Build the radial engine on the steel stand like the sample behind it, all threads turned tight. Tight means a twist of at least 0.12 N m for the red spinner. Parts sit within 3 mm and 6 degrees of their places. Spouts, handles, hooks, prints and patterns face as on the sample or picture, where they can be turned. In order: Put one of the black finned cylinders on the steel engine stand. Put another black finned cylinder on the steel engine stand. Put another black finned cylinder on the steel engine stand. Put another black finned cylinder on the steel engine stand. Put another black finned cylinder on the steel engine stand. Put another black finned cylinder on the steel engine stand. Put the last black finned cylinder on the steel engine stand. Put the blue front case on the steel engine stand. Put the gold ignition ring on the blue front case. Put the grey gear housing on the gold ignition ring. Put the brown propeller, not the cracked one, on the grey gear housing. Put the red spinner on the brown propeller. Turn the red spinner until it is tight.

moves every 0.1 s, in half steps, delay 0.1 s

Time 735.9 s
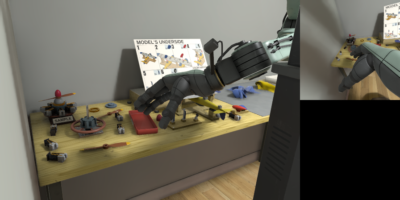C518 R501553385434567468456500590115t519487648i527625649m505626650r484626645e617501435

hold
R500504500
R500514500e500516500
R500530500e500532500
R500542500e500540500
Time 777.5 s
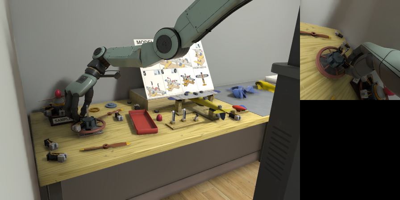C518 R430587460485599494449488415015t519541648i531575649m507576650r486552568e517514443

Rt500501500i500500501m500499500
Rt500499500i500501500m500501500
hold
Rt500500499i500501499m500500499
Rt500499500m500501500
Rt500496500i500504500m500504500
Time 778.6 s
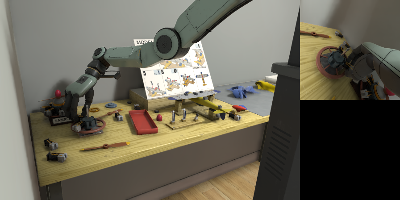C518 R430587460485599494448488415026t518535648i531580649m508580650r486552568e517514442

R500494500i500497500
R500486500
R500474491502498501500t501499500i500500501r500498504
R502462474503494504500i500502501r500499506
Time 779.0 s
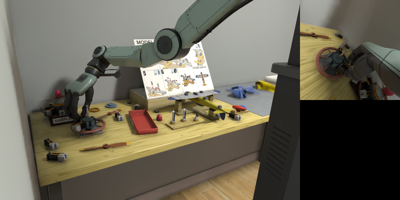C518 R430585460485599495449488415025t518534648i531577649m508580650r486552568e518515442

R506458452503488504500r500499506
R509462428504484504500r500499506
R507470414506482505500i500501500r500499505
R506480407506482505500r500499504
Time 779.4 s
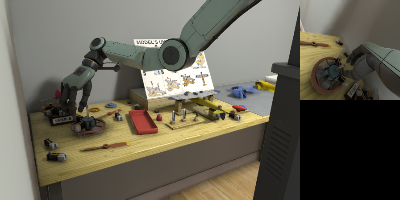C518 R431577450483598496456489411027t519533648i531579650m508580650r486550575e522522435

R508490403506482505500r500499503
R510498404506482505500
R510504404506484505500
R507512405504484504500
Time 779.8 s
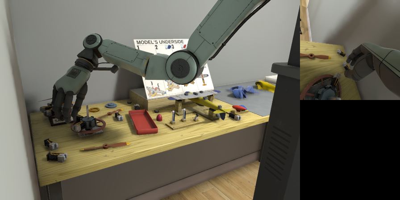C518 R432574429479598500469493405027t519533648i531579650m508580650r486548580e526529423

R507522410506482505500
R507530414506482505500
R507536428506484505500
R506540447504486504500
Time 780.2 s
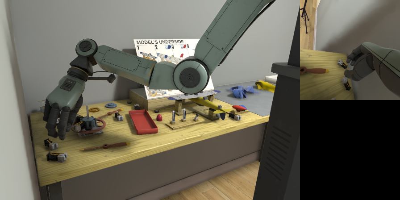C518 R434579407474597502483498401027t519533648i531579650m508580650r486548580e530534413

R505536467501492503500
R501526485501496503500
R500514496
R501506498
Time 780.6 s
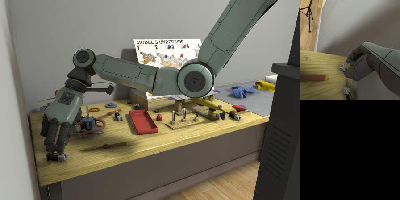C518 R434586400472596503489500401027t519533648i531579650m508580650r486548580e532535410

hold
hold
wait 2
R498510499
R496522500501500498500
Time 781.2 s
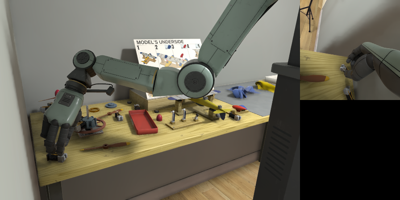C518 R435587400472596503489500401027t519533648i531579650m508580650r486548580e532536409

R494526499
R494524499
R494520499
R495514502500500500500
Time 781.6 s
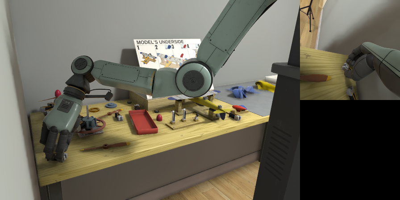C518 R433592400473596503489500401027t519533648i531579650m508580650r486548580e531535410

hold
R500502500
hold
hold
Ri500498500m501498500
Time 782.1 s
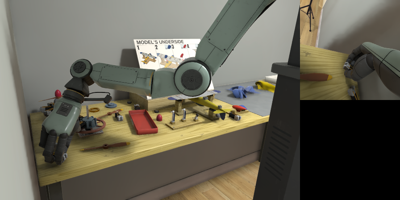C518 R433594400473596503489500401027t519533648i531579650m508580650r486548580e530534410

Rt500503501i500494500m501495500
Rm500494500
Rt500504501i500494500m500494500
Rt500506500i500494500m500494500
Rt500501500i500499500m500494500
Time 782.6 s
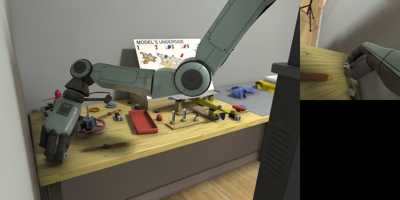C518 R433594400473596503489500401019t519535649i531574650m508574650r486548580e530534410

Rt502514496i499494498m499494497r500500498
Rt503527490i498488495m499490494r500500496
Rt504537485i497483493m499486492
Rt504534486m499485492r500500496
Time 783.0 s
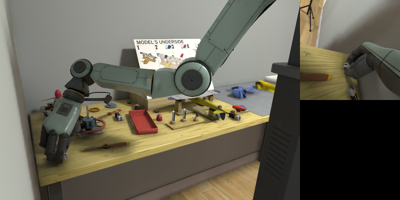C518 R433594400473596503489500401015t519537649i531572650m508572650r486548578e530534410

Rt504534486i497481493m499483492r500500497
Rr500500497
R500498500r500501497
R502490501
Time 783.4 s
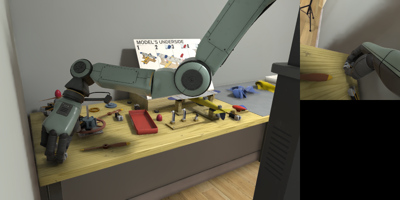C518 R433594400473596503489500401014t519539649i532572650m509572650r486548573e530534410

R504478504r500501497
R511458519499500502500
R516444535497502505500r500501497
R525442557498502508500
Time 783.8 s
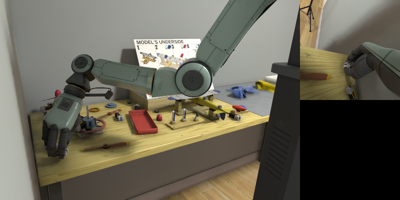C518 R434589402472596503489500401014t519539649i532572650m509572650r486550570e531535410

R536448576500502509500
R539460587502502505500t505534487r500501499
R539472591504502500500
R540482594504504496500
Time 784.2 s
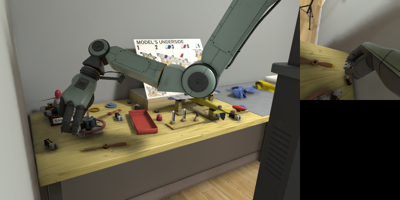C518 R440578415467594503487499401014t519539649i532572650m509572650r486550568e537537415

R539488596503504490500
R537494592496502482500
R531500585490502475500
R521506569491502473500
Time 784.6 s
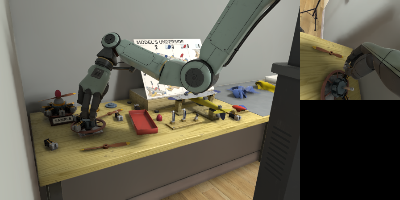C518 R449574435471596505485501401014t519538649i532572650m509572650r486551567e537535423

R514510547492500476500
R509512527494500486500
R505514512
R503510504
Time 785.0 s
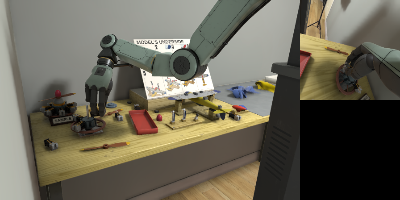C518 R454576449488599497484496401014t519538649i532572650m509572650r486551567e530528432

hold
R500500500
hold
hold
hold
